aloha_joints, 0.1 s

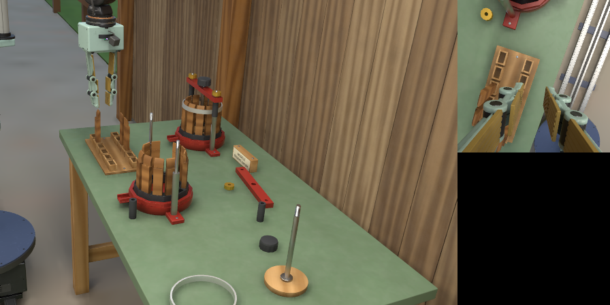R joints -20 34 126 -2 19 34, 608 203 255, 3 0 -100, -22 -98 0, 34. Torso joints 239. Base. Camera 1955 -819 832, -57 72 -40, 76 65 9
[-0.345, 0.596, 2.198, -0.040, 0.324, 0.599, 0.19, 0.239, 0.000, 0.000, 0.000]

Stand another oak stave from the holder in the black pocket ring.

[-0.415, 0.571, 2.272, -0.013, 0.294, 0.708, 0.19, 0.239, 0.000, 0.000, 0.000]
